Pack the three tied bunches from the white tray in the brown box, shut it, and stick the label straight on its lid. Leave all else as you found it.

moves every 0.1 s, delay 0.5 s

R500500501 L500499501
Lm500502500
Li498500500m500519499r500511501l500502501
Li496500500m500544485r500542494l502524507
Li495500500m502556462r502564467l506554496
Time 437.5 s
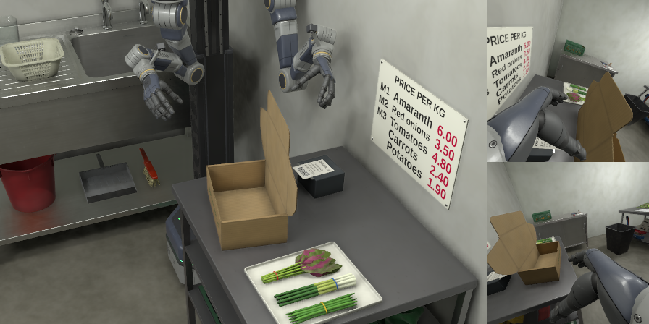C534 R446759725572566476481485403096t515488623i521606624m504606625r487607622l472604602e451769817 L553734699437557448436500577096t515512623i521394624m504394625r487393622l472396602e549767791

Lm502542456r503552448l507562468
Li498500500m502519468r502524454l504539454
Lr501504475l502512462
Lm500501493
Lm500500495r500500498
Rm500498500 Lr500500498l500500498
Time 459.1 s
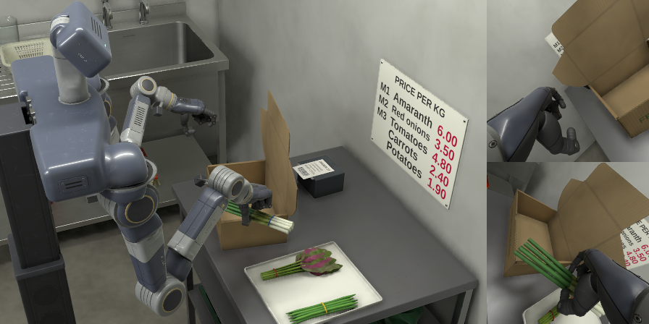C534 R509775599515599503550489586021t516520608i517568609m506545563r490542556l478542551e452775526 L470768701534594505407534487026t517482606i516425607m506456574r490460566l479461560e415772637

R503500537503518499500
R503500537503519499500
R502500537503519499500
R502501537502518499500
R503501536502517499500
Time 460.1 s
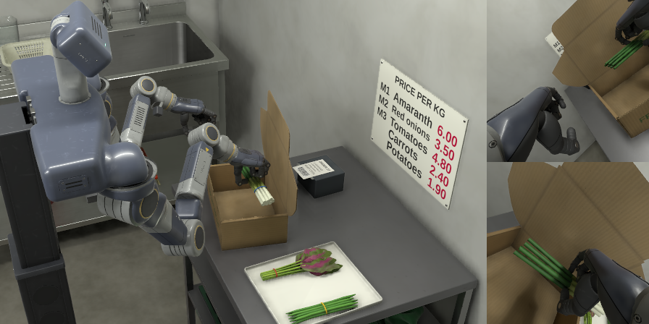C534 R511776642520598499593481532021t516521608i517568609m506545563r490542556l478542551e464762559 L470768701534594505407534487026t517482606i516425607m506456574r490460566l479461560e414772637

hold
R499499499
hold
R499504499500500501500
R499514498500500502500
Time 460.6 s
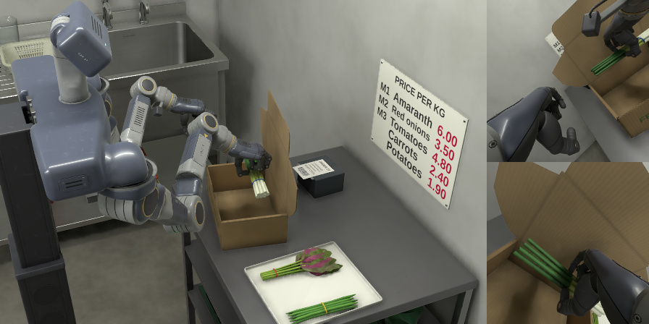C534 R512776650522598498596479518021t516521608i517568609m506545563r490542556l478542551e464752570 L470768701534594505407534487026t517482606i516425607m506456574r490460566l479461560e414772637

R499527498500500503500
R499536498500500503500
R498541498499500504500
R498543498499500504500
R498540498500500504500
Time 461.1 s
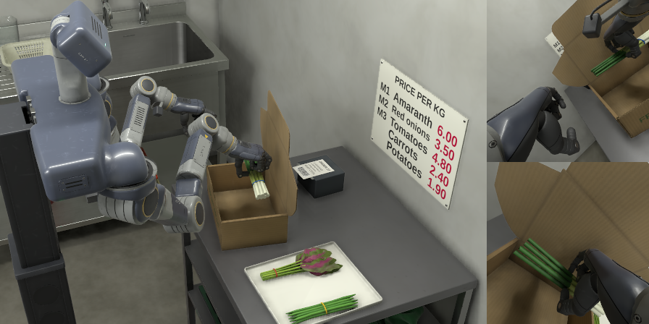C534 R511778650521598498596480518021t516521608i517568609m506545563r490542556l478542551e464752570 L470768701534594505407534487026t517482606i516425607m506456574r490460566l479461560e414772637

R499533498500501503500
R499525498
R499518498
R499515498
R500515499i501492496r500501500
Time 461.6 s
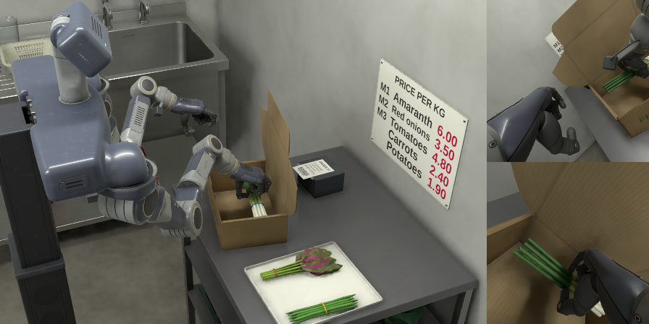C534 R511800650514599497597487518021t516521608i517568609m506545563r490542556l478542551e462755568 L470768701534594505407534487026t517482606i516425607m506456574r490460566l479461560e414772637

R500511499
hold
R499499499
R499499499500500501500
hold
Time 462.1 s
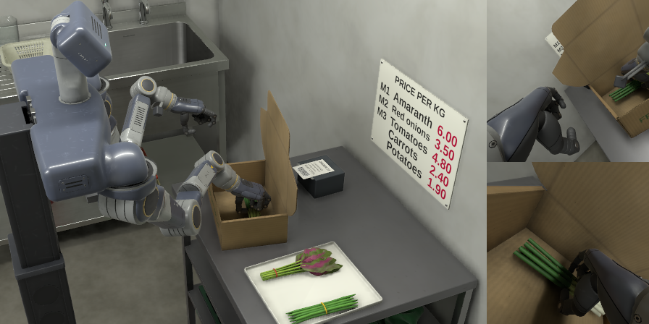C534 R511813649512599497598489518021t516521608i517568609m506545563r490542556l478542551e462754569 L470768701534594505407534487026t517482606i516425607m506456574r490460566l479461560e414772637

hold
Rt500501499i501496498
Rt499500500i500499500
Rt500498500i500502500
Rt499497500i499503500
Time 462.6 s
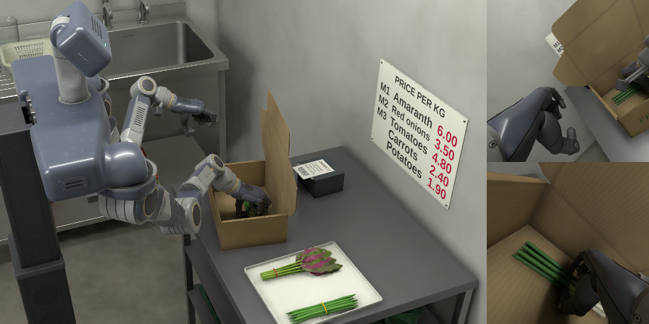C534 R510815650511599496598490518021t516520608i517568609m506545563r490543556l478542551e462753570 L470768701534594505407534487026t517482606i516425607m506456574r490460566l479461560e414772637

R499500498t498496500i499504500
Rt500495501i499508500m500499503r500499502l500499501
Rt500499499i499506499m500499506r500497503l501497503
Rt501501499r500498506l500499504
Rt501502499i500501499m500500506r500499504l500499503
Rm500500505l500501504
Rm500500505r500500502l501499504
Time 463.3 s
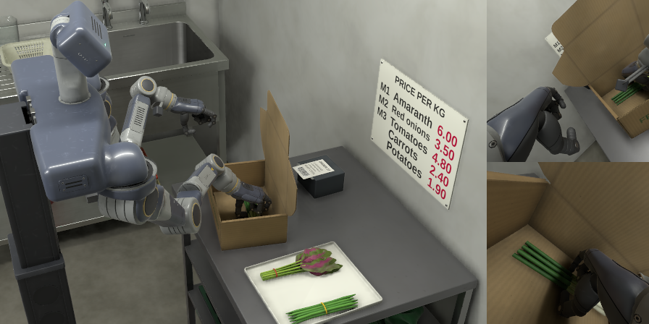C534 R510815650511599496598490518026t515517608i517572609m506545563r490543556l478542551e462753570 L470768701534594505407534487026t517482606i516425607m506456574r490460566l479461560e414772637

Rl501499504
R500494499r500500502
R500487499r500500502
R499481498r500500502
R498479498r500500502
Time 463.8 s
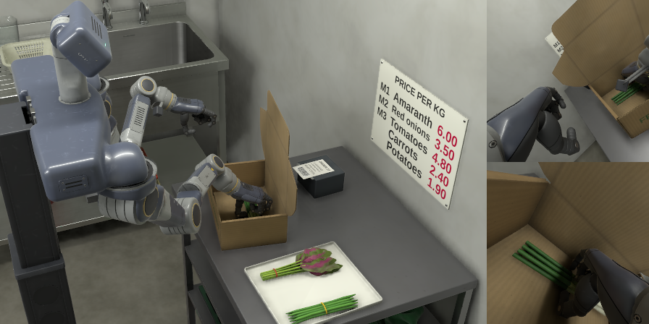C534 R510815650511599497598490518028t516517607i516577608m506544571r490541561l478540555e462754570 L470768701534594505407534487026t517482606i516425607m506456574r490460566l479461560e414772637

R497472497
R494462497
R492455495500499500500
R492452490499497499500
R495459479496493499500
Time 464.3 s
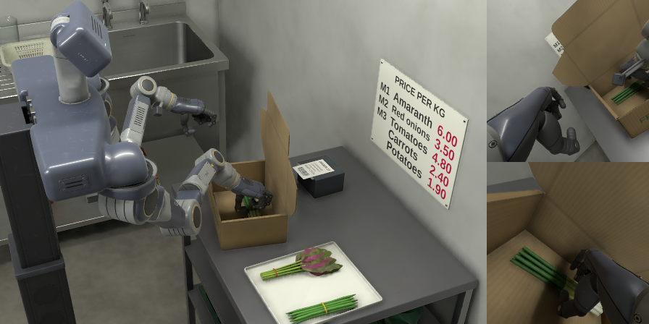C534 R510809650511599497598490518028t516517607i516577608m506544574r490540565l479539559e462754569 L470768701534594505407534487026t517482606i516425607m506456574r490460566l479461560e414772637

R499472466494489499500
R502484458492486498500
R503492455492484497500
R504496455492484498500
R505497456492484498500
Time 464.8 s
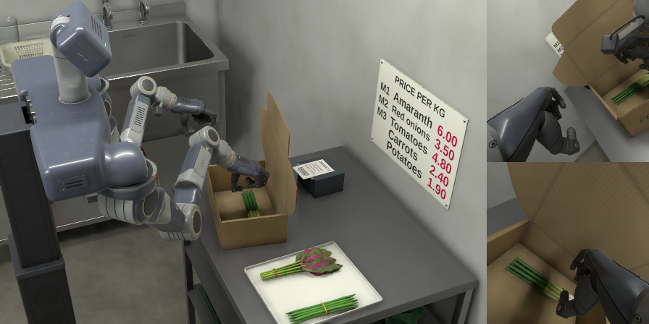C534 R507787647512599496597489521028t516517607i516577608m506544574r490540566l479539559e462756567 L470768701534594505407534487026t517482606i516425607m506456574r490460566l479461560e414772637

R508497457493483498500t500499500
R509499457494483499500
R511501457495483499500
R513502457496483499500
R515502458497483499500
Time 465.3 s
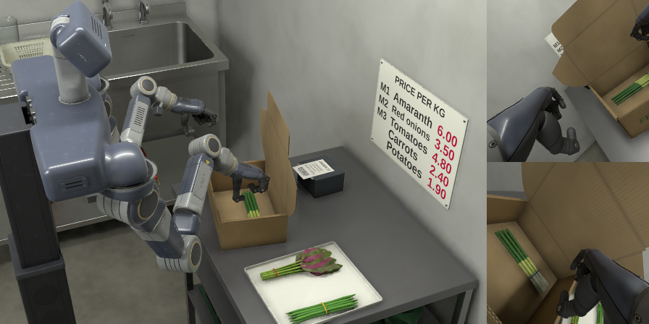C534 R509780623518597487587491549028t516517607i516577608m506544574r490540566l479539559e462767550 L470768701534594505407534487026t517482606i516425607m506456574r490460566l479461560e415772637

R517503460497482499500
R518505461498482499500
R519506461498482500500
R520505461499482500500
R520505462499482500500
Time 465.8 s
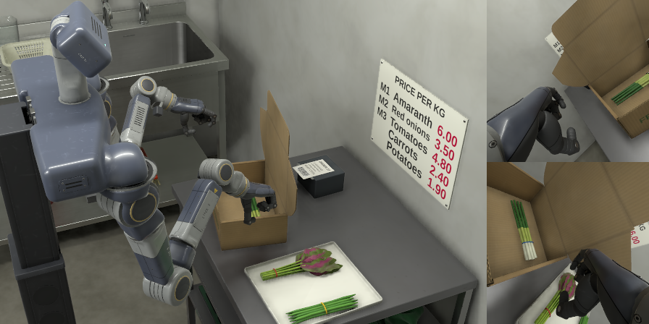C534 R515780600525596485566494575029t516516607i516577608m506544574r490540566l479539559e456774532 L470768701534594505407534487026t517482606i516425607m506456574r490460566l479461560e415772637

R519506462499482501500
R520506462499482501500
R520505462499482500500
R520505462499482500500
R520506463499482500500
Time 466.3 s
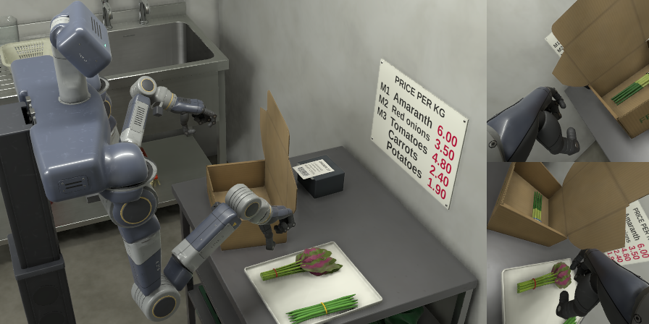C534 R526783579530595492537496593029t516516607i516577608m506544574r490540566l479539559e450776523 L470768701534594505407534487026t517482606i516425607m506456574r490460566l479461560e415772637

R520507465499482500500
R521510470499482500500
R522513479499482500500
R521516488498484500500
R518516496499487500500
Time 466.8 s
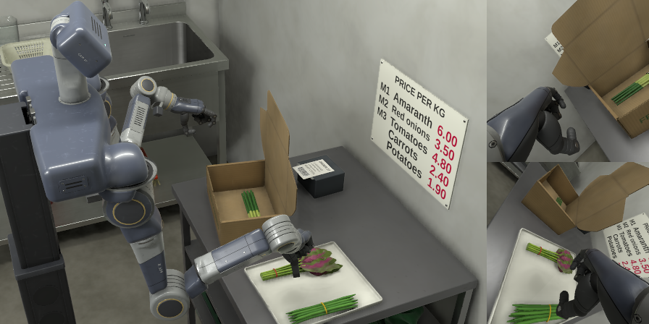C534 R536786561530595500507498600029t516516607i516577608m506544574r490540566l479539559e458775523 L470768701534594505407534487026t517482606i516425607m506456574r490460566l479461560e415772637

R511511500499491500500
R504504501
hold
hold
hold
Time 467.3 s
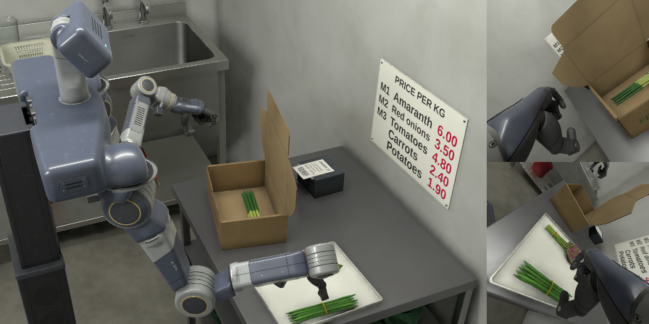C534 R549794547528596509471499596029t516516607i516577608m506544574r490540566l479539559e474769520 L470768701534594505407534487026t517482606i516425607m506456574r490460566l479461560e415772637

R502511501499501505500
R505522502497501509500
R506527502496501511500
R505527502496502510500
R503522501498501507500
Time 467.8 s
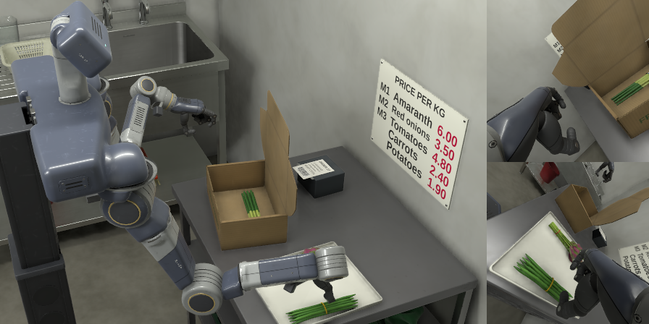C534 R551796548528596510466500594029t516516607i516577608m506544574r490540566l479539559e478767520 L470768701534594505407534487026t517482606i516425607m506456574r490460566l479461560e414772637

R501517501499500503500
R498511503
R496507508
R495503512
R494501513
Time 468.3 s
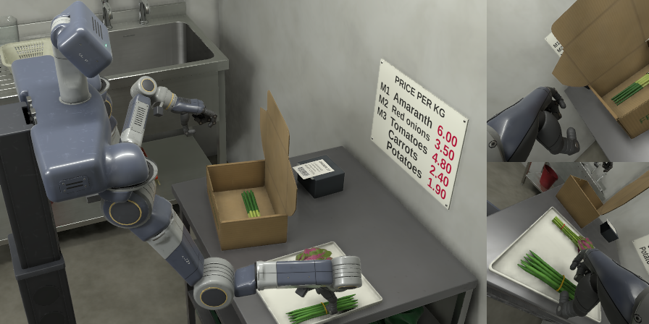C534 R554809549511599504468500595029t516516607i516577608m506544574r490540566l479539559e484763520 L470768701534594505407534487026t517482606i516425607m506456574r490460566l479461560e414772637

R495500511
R497502508
R499506501t500501500
R500509496
R500506495
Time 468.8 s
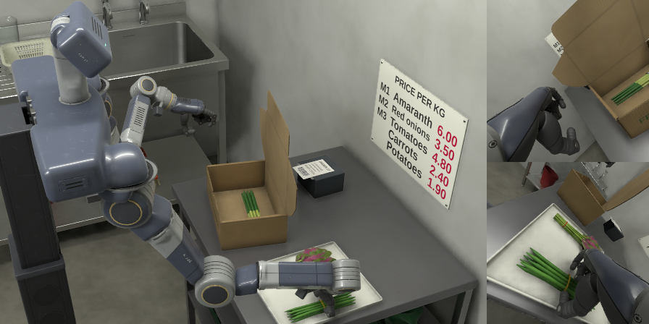C534 R553813553510599503468500595029t516516607i516577608m506544574r490540566l479539559e485763521 L470768701534594505407534487026t517482606i516425607m506456574r490460566l479461560e414772637

hold
hold
hold
R499502498i500495501
R499501498
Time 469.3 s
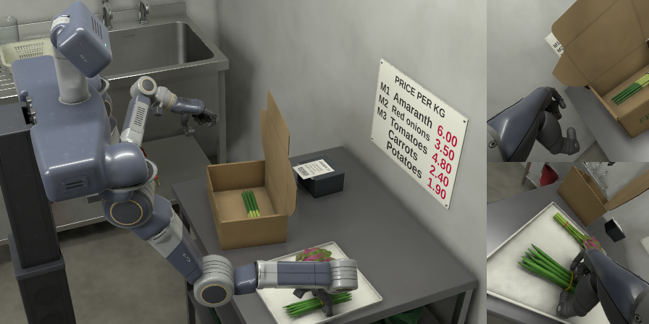C534 R552816555510599504468500595029t516517607i516577607m506544574r490540566l479539559e484763522 L470768701534594505407534487026t517482606i516425607m506456574r490460566l479461560e414772637

hold
Ri501495500
Ri501495500
Rt500501499i501495500
Ri500495500
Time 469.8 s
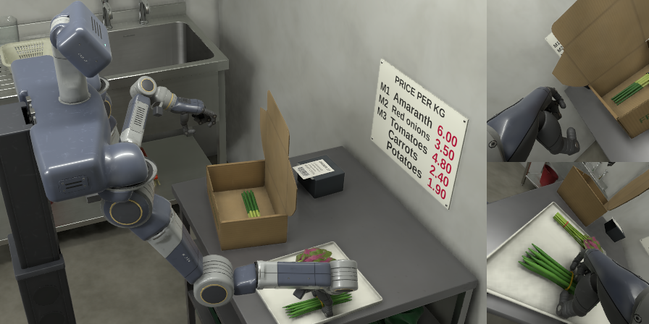C534 R552816555510599504468500595028t516517607i516575607m506544574r490540566l479539559e484763522 L470768701534594505407534487026t517482606i516425607m506456574r490460566l479461560e414772637

Ri500498500
Rt500503500
R499500499t500506499i501497498m500500497r500500497l500500498
R499494499500500501500i501496498l501500497
R499486499499500502500t500505498i501495498m500500497
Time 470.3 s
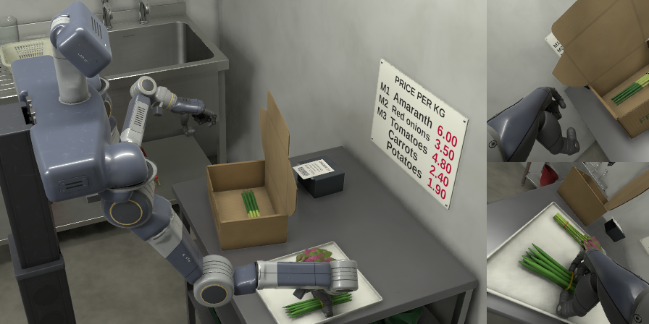C534 R552816555510599504468500595024t516517607i517568607m506544574r490540566l479539559e484763522 L470768701534594505407534487026t517482606i516425607m506456574r490460566l479461560e414772637

R500476499t500503499m500500497r500500497l501501497
R498470500500502501500t499501499i500496499m500500497
R490467498501506501500m500500497r500500497l500500498
R481467498501511501500i500495499m500500497r500501498l500501498
R474470503502515500500t500502499
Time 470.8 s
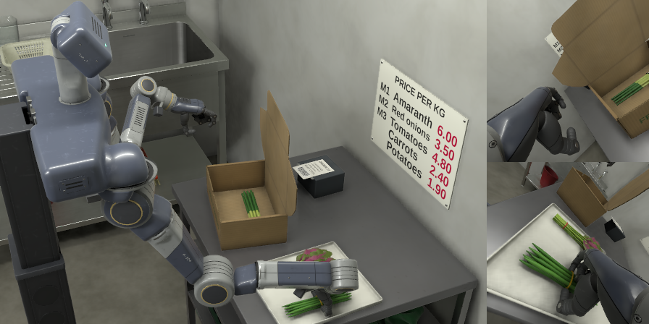C534 R552814554509600503468500595020t517521607i517568607m506544571r490540563l479539557e484763522 L470768701534594505407534487026t517482606i516425607m506456574r490460566l479461560e415772637

R470473510502517499500i501494498m500500498r499501498l500501499
R469475517502518499500t500503499m500501498l500501499
R470476522502518499500t500504499i501493497m500501498r499501498l500501498
R470476524503517499500m500501498r500501498
R471476525503517499500
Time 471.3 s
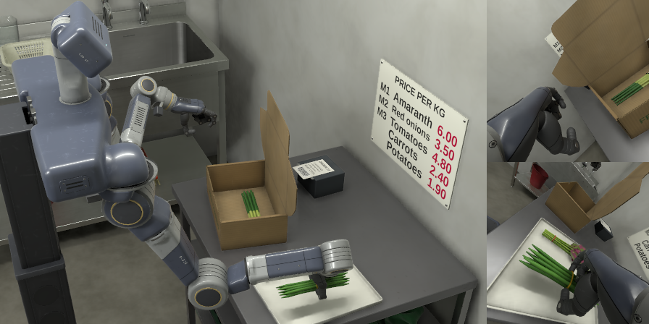C534 R547798554508600503480499598021t516521606i517568608m506544567r491541560l479540554e480765522 L470768701534594505407534487026t517482606i516425607m506456574r490460566l479461560e414772637

R471478527503518500500m500500499r500501499l500500499
R472481529503518500500
R475484531502518499500
R477486533502518499500
R478489536503518499500
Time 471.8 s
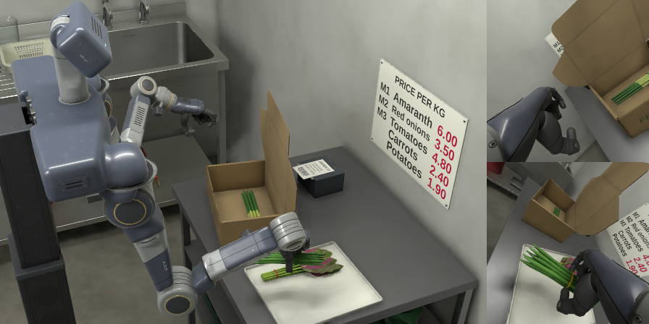C534 R530785565512599504514494599020t517522607i517568608m506545564r490542557l478542552e462773524 L470768701534594505407534487026t517482606i516425607m506456574r490460566l479461560e414772637

R480492538503518499500
R482495540503517499500
R484498542503518499500
R485500544503518499500
R486501544503518499500
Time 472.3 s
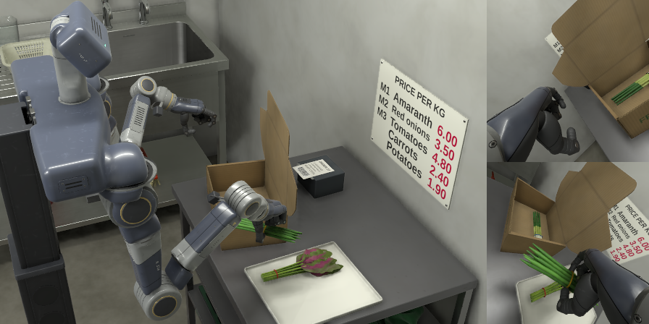C534 R518776581514599503543491590020t517522607i517568608m506545563r490543556l478542551e451776524 L470768701534594505407534487026t517482606i516425607m506456574r490460566l479461560e415772637

R487501544503518499500
R487501544503518499500
R486501544503518499500
R486501544503518499500
R486501544503518499500t498502499
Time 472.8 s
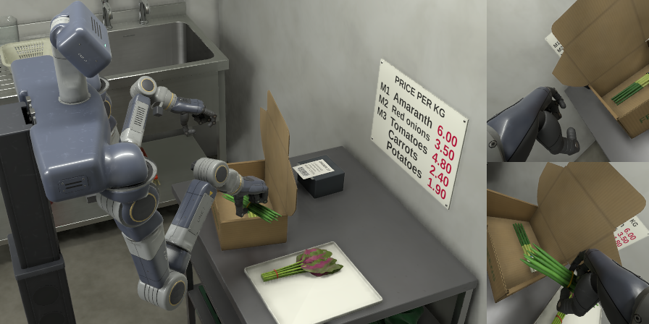C534 R508774607518598503572485567020t517522607i517568608m506545563r490543556l478542551e453775529 L470768701534594505407534487026t517482606i516425607m506456574r490460566l479461560e415772637

R487500543503517499500
R489500536502515499500
R492501526502511500500
R495500513501506500500
hold
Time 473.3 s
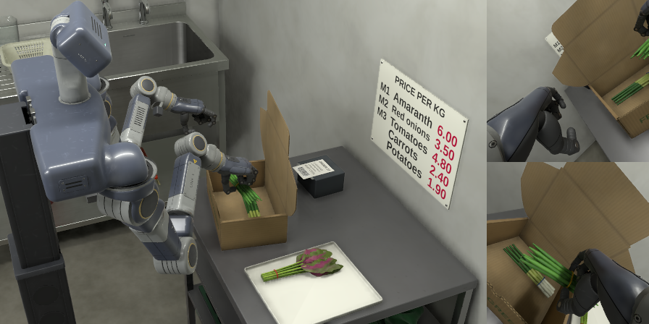C534 R501775632520598500590481538020t517522607i517568608m506545563r490543556l478542551e460768549 L470768701534594505407534487026t517482606i516425607m506456574r490460566l479461560e415772637

R500499498
hold
hold
hold
R500510499500500503500
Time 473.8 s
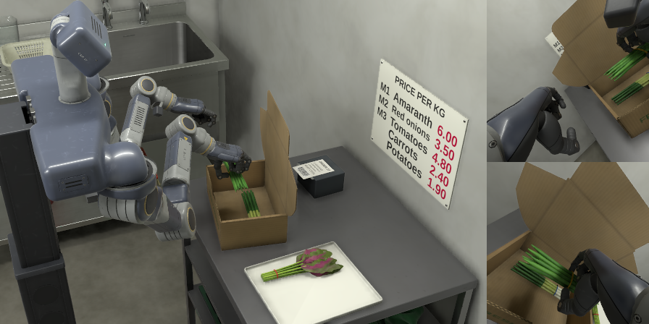C534 R496776647522598498596479518020t516522607i517568608m506545563r490543556l478542551e458757568 L470768701534594505407534487026t517482606i516425607m506456574r490460566l479461560e414772637

R500522499500500506500
R501532499499500508500
R502539499498501509500
R502543499498501510500
R502543499499500511500
R501536499499500509500
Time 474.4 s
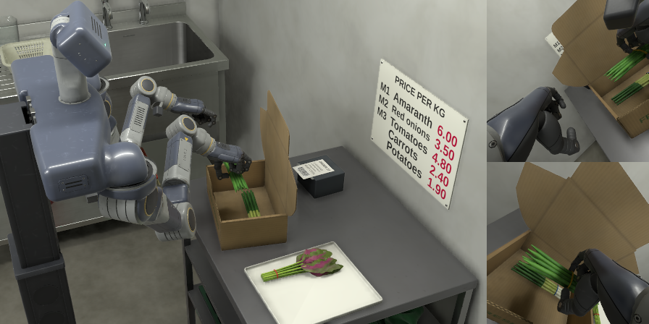C534 R496778647520598498596481518020t516522607i517568608m506545563r490543556l478542551e458757568 L470768701534594505407534487026t517482606i516425607m506456574r490460566l479461560e414772637

R500529499499500506500
R500522499500500503500
R500517499
R499515499
R499513499
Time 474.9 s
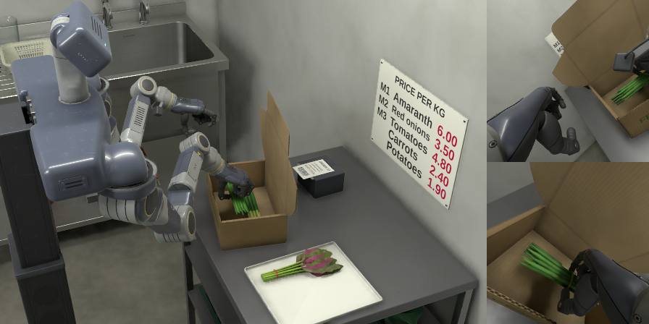C534 R497800647502600495598499518020t516522607i517568608m506545563r490543556l478542551e458757567 L470768701534594505407534487026t517482606i516425607m506456574r490460566l479461560e414772637

R500508498
R500506497t500503498
hold
hold
hold
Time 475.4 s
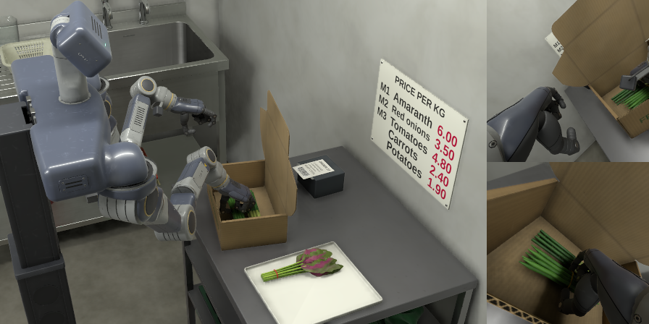C534 R497813647496600494598505518020t516522607i517568607m506545563r490543556l478542551e458757567 L470768701534594505407534487026t517482606i516425607m506456574r490460566l479461560e414772637

hold
hold
R500498498
hold
hold
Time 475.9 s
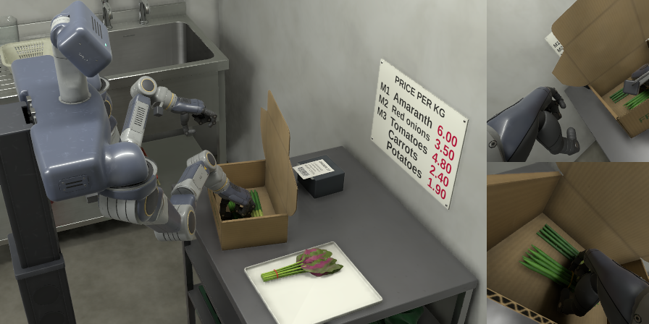C534 R497815647496600494598505518020t516522607i517568607m506545563r490543556l478542551e458757567 L470769701534594505407534487026t517482606i516425607m506456574r490460566l479461560e415772637

hold
R499499499t500501499i501497499
Rt500500501i500499500
Rt500498500i500501500
Rt499497500i499502500
Rt498496499i499503499
Rt498495500i499507499m500499503r500499502l500499501
